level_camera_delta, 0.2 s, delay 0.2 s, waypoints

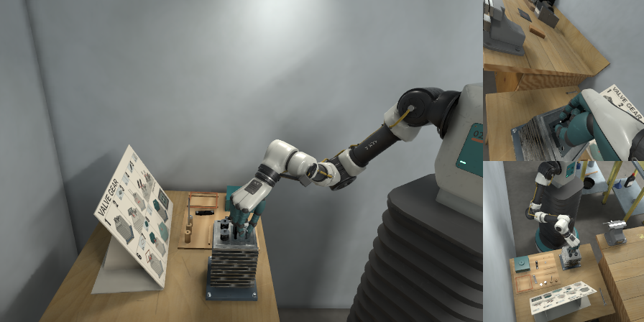R 50 506 632, -9 99 -9, -72 -12 -68, 4, tips 15 33 124, 16 61 125, 6 43 73, -10 40 66, -21 39 59. Base. Camera 698, 3 43 90, 100 -8 0

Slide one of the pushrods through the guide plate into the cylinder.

R499474506499500500510t499490502i500500500m500500501r500500501l500500500 B500500500
